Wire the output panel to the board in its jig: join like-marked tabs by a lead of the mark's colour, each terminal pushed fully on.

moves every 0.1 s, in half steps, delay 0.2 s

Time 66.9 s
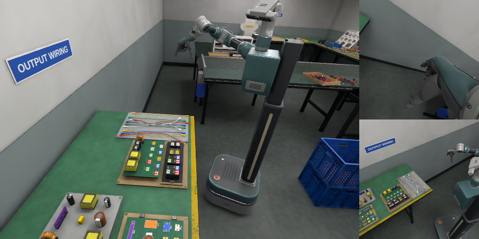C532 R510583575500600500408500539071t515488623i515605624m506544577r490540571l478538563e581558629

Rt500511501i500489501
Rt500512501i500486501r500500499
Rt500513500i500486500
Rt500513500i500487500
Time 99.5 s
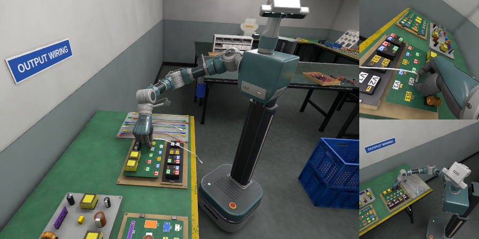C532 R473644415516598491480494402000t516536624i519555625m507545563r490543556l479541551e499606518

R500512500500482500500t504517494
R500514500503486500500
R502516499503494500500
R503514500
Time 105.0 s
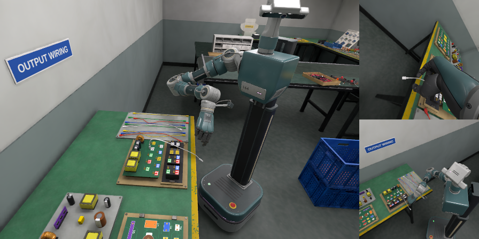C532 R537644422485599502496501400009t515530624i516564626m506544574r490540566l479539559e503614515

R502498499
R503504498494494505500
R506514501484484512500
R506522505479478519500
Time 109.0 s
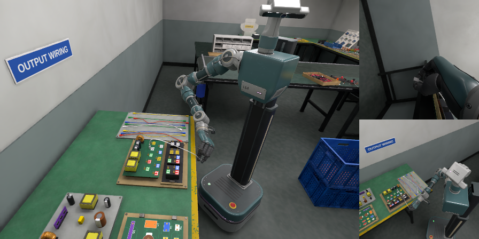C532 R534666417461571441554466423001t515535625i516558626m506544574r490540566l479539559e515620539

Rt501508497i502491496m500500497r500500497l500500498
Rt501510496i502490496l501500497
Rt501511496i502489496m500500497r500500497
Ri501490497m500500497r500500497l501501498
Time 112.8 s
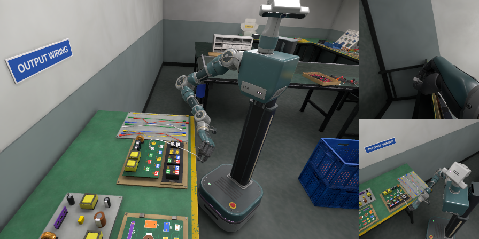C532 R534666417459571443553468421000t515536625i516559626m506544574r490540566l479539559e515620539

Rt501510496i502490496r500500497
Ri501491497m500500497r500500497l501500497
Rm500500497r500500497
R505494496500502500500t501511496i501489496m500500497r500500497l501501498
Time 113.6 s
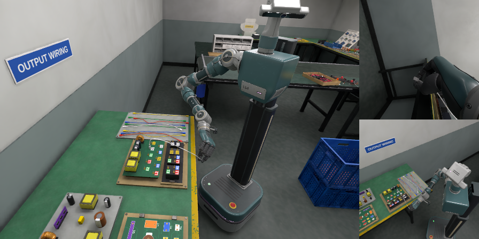C532 R535662414455572448547470417000t515538624i516558625m506544568r490540560l479540555e516624533

R497424467512538506500m500500497l500501498e500526399
R476418476514536505500
R454418490514536505500m500501498r499501499l500501499
R436426506514534505500
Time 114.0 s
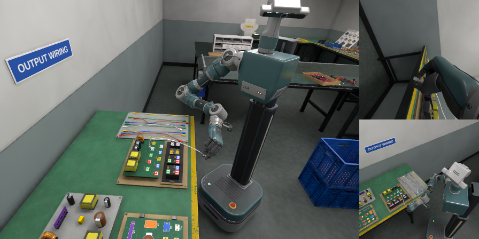C532 R536647407441575469524479405000t515538624i516558625m507545565r491541557l479540552e516630512

R424454533511528504500
R420486557508522504500r500502499l500501499
R418506571505518504500
R419512568505514504500
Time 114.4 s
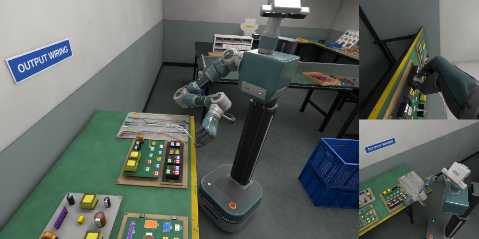C532 R521634411435575489503488401000t515538624i516558625m507546563r490541556l478541551e512625510

R422514553504510502500e483458576
R427514534504508502500
R442508517
R459504506
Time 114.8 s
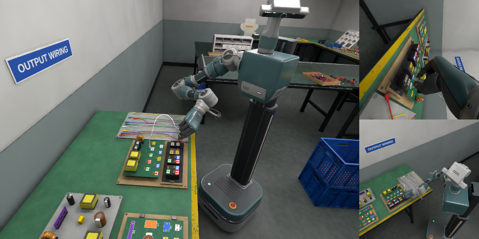C532 R503637425433574498493491401000t515538624i516558625m507546563r490543556l478542551e508618526

R480502500
hold
hold
R503498500
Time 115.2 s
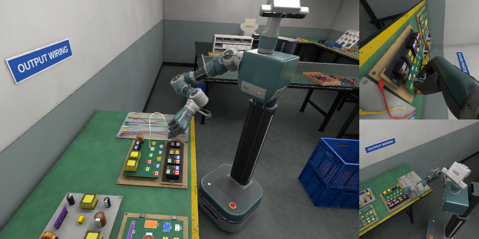C532 R495638426433574499492491401000t515538624i516558625m507546563r490543556l478542551e507616529

R503500500
R510510500
R519518498
R516516498
R509508498499500498500
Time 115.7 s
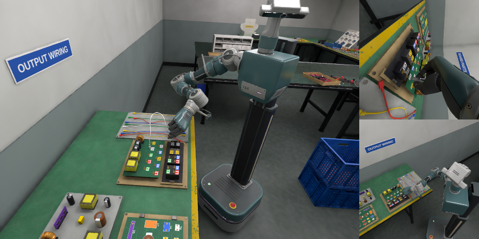C532 R497639426433574499492491401000t515538624i516558625m507546563r490543556l478542551e508617529

R503500500498500484500
R501496502497500470500
R500496500497500464500
R500496500499500463500
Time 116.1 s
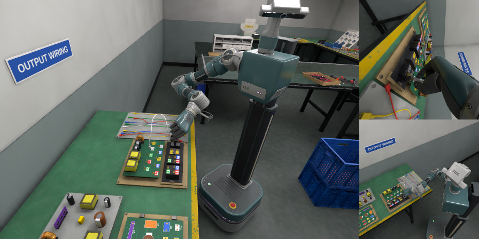C532 R498641426439579498491491401000t514538624i516558625m507546563r490543556l478542551e508616530

R500496500498500461500
R500496500496500462500
R501498502496500462500
R501498502496500462500
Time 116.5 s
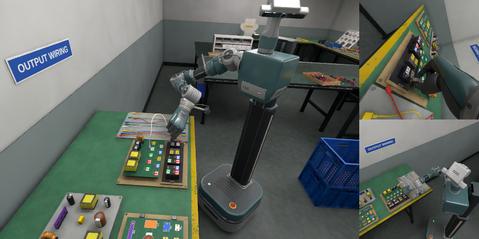C532 R498641426463593496489492401000t514538624i516558625m507546563r490543556l478542551e506612532

R500500500496500462500
R500500500499500463500
R500500500498500461500
R502500499497500464500
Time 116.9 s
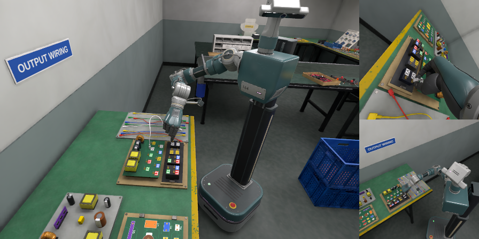C532 R498641426489599494486492401000t513538624i516558625m507546563r490543556l478542551e505609534

R503502500498500478500
hold
hold
hold
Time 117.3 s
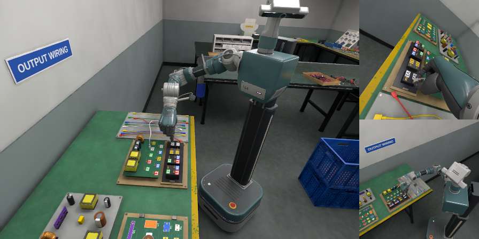C532 R498641426509599492484494401000t513538624i516558625m507546563r490543556l478542551e505609534

R510502500
hold
R510504500
hold
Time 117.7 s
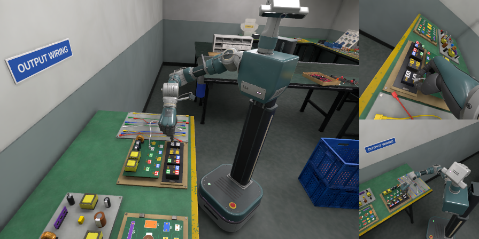C532 R499640426509599492484494401000t513538624i516558625m507546563r490543556l478542551e505609534

hold
hold
R508506501t504514495i503486495
R508508501t504515495i503485495
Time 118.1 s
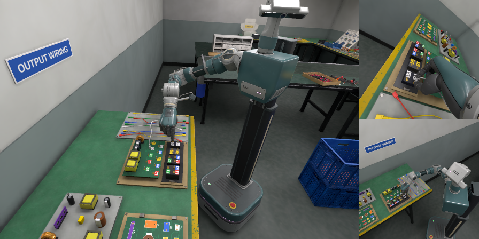C532 R499641426509599492484494401000t513538624i516558625m507546563r490543556l478542551e505609534

R507510499
R507512499i502485494
hold
hold
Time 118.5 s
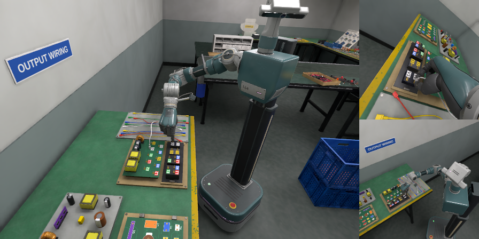C532 R499641426509599492484493401000t513539624i517558626m507546563r490543556l478542551e505609534

hold
R507512499502492499500t504517494i502482493
R507512499500486500500t505520492i503479491
R507516499
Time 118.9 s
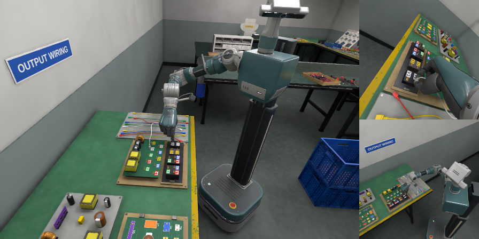C532 R499641426509599492485493401000t512539624i517558625m507546563r490543556l478542551e505609534

R508518501t505521492
hold
hold
R508518501504498499500t506524490i505475489
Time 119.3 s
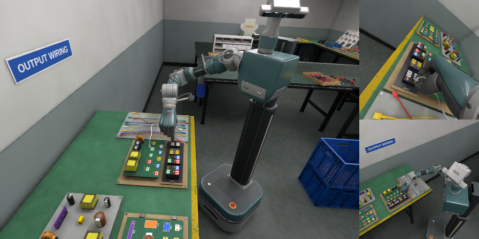C532 R499641426509599491490492401000t512539624i516558625m507546563r490543556l478542551e505609534

R508520501t506529486i506471485
R508520501t506530485i506470484
R508522501
R508522501
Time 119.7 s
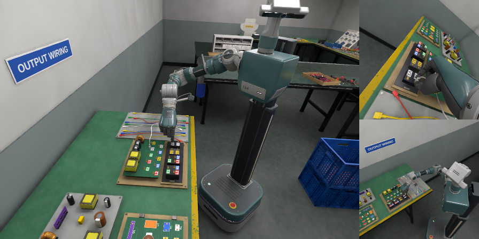C532 R499642426510599492490493401000t512539623i516558625m507545563r490543556l478542551e505609534

hold
hold
R508522501t507531484i506468483
R510526503
R510528503i506467482
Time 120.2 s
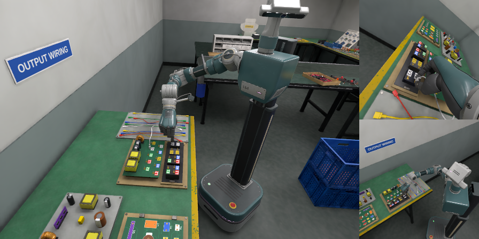C532 R499642426510599492490493401000t512540623i516558625m507546563r490543556l478542551e505609534

R508528501
hold
R510524503
hold
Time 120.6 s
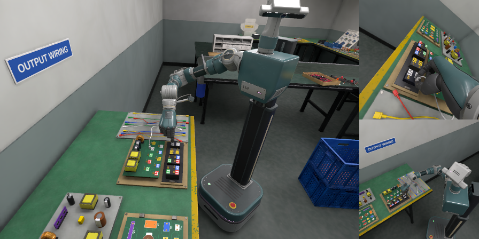C532 R499643426510599492490493401000t512540623i517558625m507546563r490543556l478542551e505609534

hold
R506508501t506528486i505470484m500499501r500500501l500499501
R504496499t505515494i503482493m500499504r500499502l500500503
R503496498t503499500i500496499m500499508r500498505l501498506
Rt502494501i499502500m500499509r500498508
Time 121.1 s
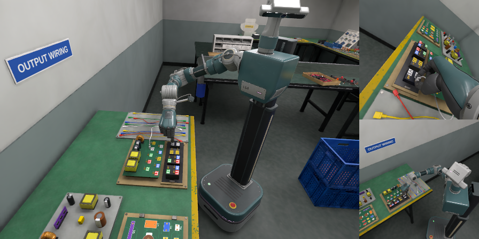C532 R499643426510599492490493401000t513540623i517558625m507545563r490543556l478542551e505609534

R506498501t502494501i498503500m499499508l500499503
Ri498502500r500499505l500500502
Rm499500504r500500502l500500502
Rt499500500i500499500m500501503
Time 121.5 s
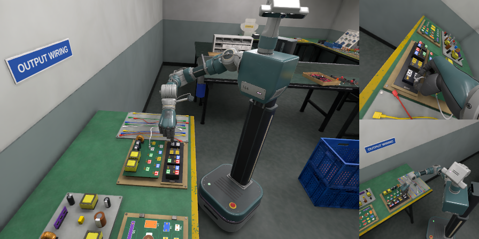C532 R499642426510599493491494401003t515533624i516561625m506543573r490541564l478540557e505609534

Rt499501500
hold
Rl501499501
R502492499502504499500m500501500
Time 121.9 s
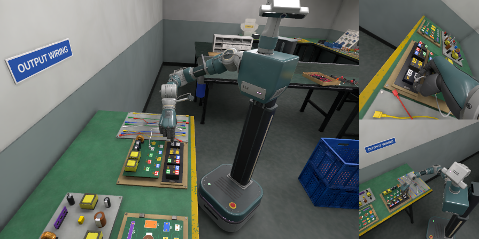C532 R499642426510599493491494401004t515533624i516561626m506544576r490541566l478540558e505609534

R499482498502510496500m500500499
R499482498503508498500
R502492499502504499500
Rm500500499
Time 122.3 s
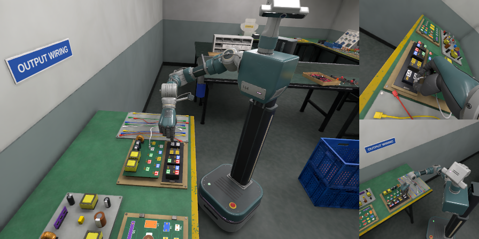C532 R498640426512599494486495401004t515533624i516561626m506544576r490541566l479539559e504608533

hold
hold
R503490500
R503478500
R502460496
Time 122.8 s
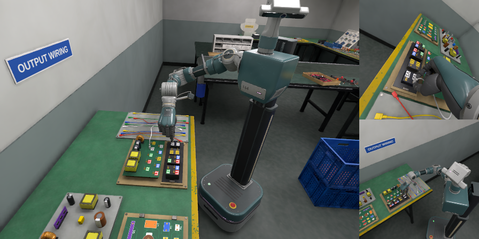C532 R498640426512599494485496401004t515533625i516560625m506544575r490541566l479539559e504608533

R503446490
R503456490
R502480496
hold
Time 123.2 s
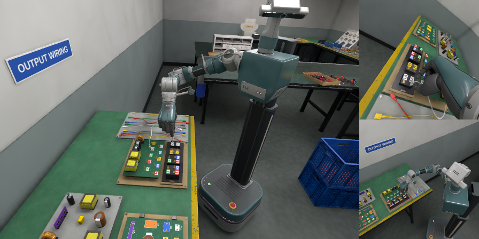C532 R498631425512599494485495401004t515533625i516560625m506544575r490541566l479539559e502605530

hold
R503500500
hold
Rm500496501r500497503l501499503
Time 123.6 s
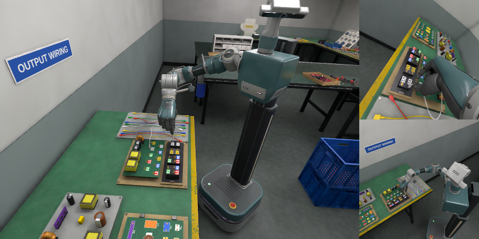C532 R498630425512599494485496401004t515533625i516560625m506544575r490541566l479539559e502605530

Rm500500506r499501508l500501506
Rm499503508r499501508l499501507
Rm499503508r499502508l499501507
Rm499504508r499503508l499502507
Rm500502507r500503508l500503507
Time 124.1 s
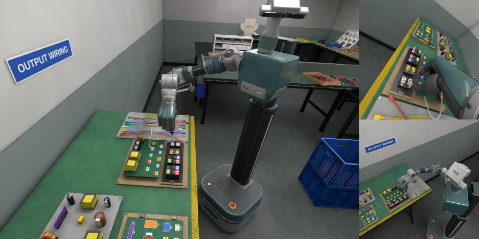C532 R498630425512599494485496401004t515533625i516560625m505545583r489541575l478539567e502605530

Rm500502506r500504508l500503507
Rm500500505r500502506l500503506
Rm500500504r500501505l500502505
Rm500500504r500500505l500501504
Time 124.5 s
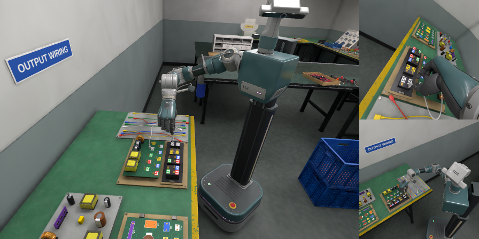C532 R498630425512599494485496401005t515533625i516560625m505547591r489545585l478543576e502605530

Rm500500504r500500504l500500504
Rm500500504r500500504l500500504
Rm500500504r500500504l500500504
R503486498m500500504r500501504l500500504
R502448493m500501504r500501504l500501504
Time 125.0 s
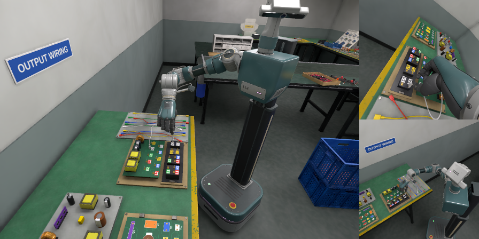C532 R498630425512599494485496401005t515533625i516560625m505546597r489544592l478544583e502605530

R499414493m500501505r500501504l500501504
R493400498501498502500m500501504r500500504l500501504
R479412509502496503500m500501504r500500504l501501504
R454444533503494508500m500501504r500501504l500501504
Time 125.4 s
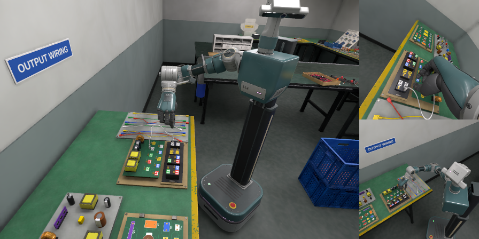C532 R497615424512599494486496401004t515533625i517559625m505547603r489546597l477545588e498600526

R435480553505492509500m500502505r500501504l500502504
R427504562506492511500m500502505r500502504l499502504e506476551
R428516564506492511500m500502505r500501504l500502503
R428520564506492511500m500502504r500502504l499502503
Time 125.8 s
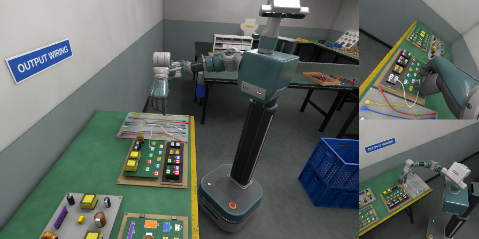C532 R484608434506600498491498400005t515534624i516560626m505548608r489547603l477547594e497594532

R436518555505494509500m500503504r500502504l500502503
R463510531502496506500m500503504r500502504l499502503
Rm500503504r500502504l500502503
Rm500503504r499502504l499502503
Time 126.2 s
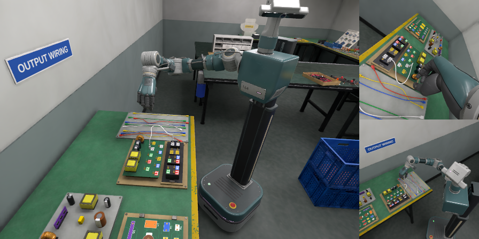C532 R471612445500600500496500400007t515534624i516561626m505550612r489549608l477549598e499592539

R504498499m500503504r499502504l500502503
Rm500503504r500502504l499502503
Rm499503504r500503504l499503503
R504498502m499503504r500503504l499503503
Rm500503504r499504503l499503503
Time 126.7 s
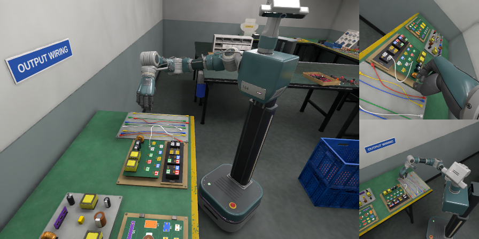C532 R471612445500600501496501400008t515534624i516561626m505553618r488553615l475553603e499592539

Rm500503504r499504503l499503502
Rm500504504r500504503l499503502
Rr500503503l499504502
Rr500502502
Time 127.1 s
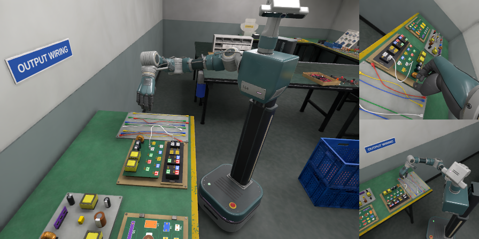C532 R471612445500600501496501400010t515534624i516560625m504558624r488559620l474557607e499592539

Rl499503502
R500502500500500503500m500501501l499503502
R496506501496498505500e505512504
R490512503495498509500e509522505
R484516505491496512500e513528507
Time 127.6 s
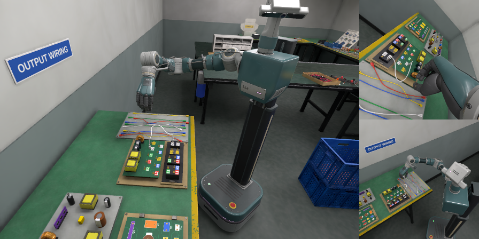C532 R470613445498600500497500400011t515533624i516560625m504559625r487560621l472562609e500593539

R479520509491496515500e517532509
R473526514492498519500e523540513
R468530520492498522500e526540518
R465532530493500523500e531540524
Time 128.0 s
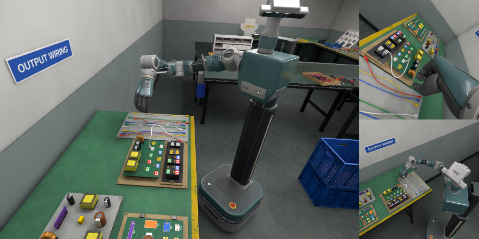C532 R465617447488599493499493400011t515533624i516560625m504559625r487560621l472562609e503600541

R459532539495502526500e535542526
R457534549496502528500e539542528
R455534560499504528500e543538530
R456532567503506530500e546534533
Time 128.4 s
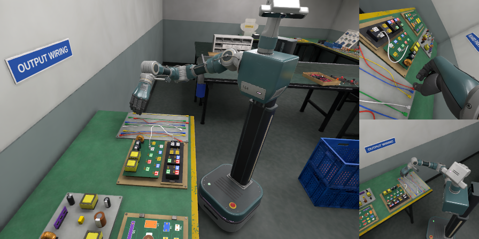C532 R455624455470595489501489401011t515533624i516560625m504559625r487560621l472562609e511608547

R459530572506506531500e546528533
R465528575509506528500e544522531
R469524574510506525500e540518529
R475518570510506523500e536514527
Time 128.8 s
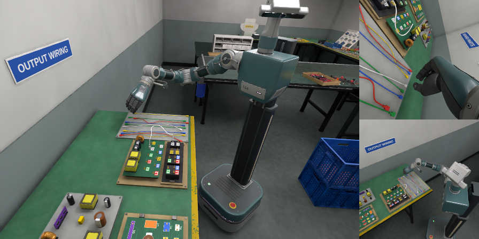C532 R445631470450586494499492400011t515533624i516560625m504559625r487560621l472562609e520614554

R479514562510506520500e531510524
R486508551509504515500e523506517
R491504537509504511500e517502512
R496502521e511500507
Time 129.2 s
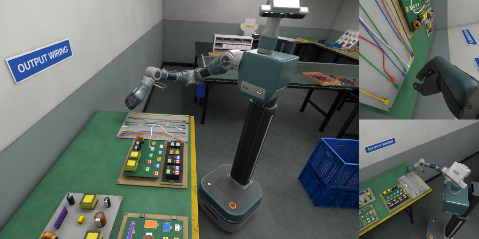C532 R440634484438579501496498400011t515533624i516560625m504559625r487560621l472562609e527617559

R501500507
R503498500501500502500
hold
hold
